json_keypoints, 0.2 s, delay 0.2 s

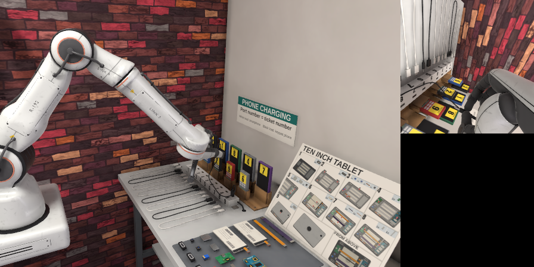R 748 20 199, 90 16 -41, -19 98 -3, 0, tips 25 55 155, 27 78 157, 9 64 90, -15 61 80, -32 59 73. Base. Camera 134 -944 662, 46 83 -32, 88 -48 3
{"arm": {"points": [640.7, 0.4, 248.2, 750.3, 10.0, 199.4, 746.5, 29.6, 198.7], "thumb": [25.4, 54.8, 154.9], "index": [26.8, 77.9, 156.7], "middle": [9.4, 63.6, 89.8], "ring": [-14.8, 60.7, 79.9], "little": [-31.7, 59.1, 72.7]}, "base": [0.0, 0.0, 0.000]}

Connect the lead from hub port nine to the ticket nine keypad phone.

{"arm": {"points": [699.6, 75.1, 215.1, 812.3, 57.1, 176.7, 813.8, 77.0, 176.9], "thumb": [27.7, 69.7, 146.8], "index": [29.0, 64.3, 148.8], "middle": [9.3, 63.3, 90.4], "ring": [-15.1, 60.9, 79.8], "little": [-30.3, 59.1, 73.0]}}
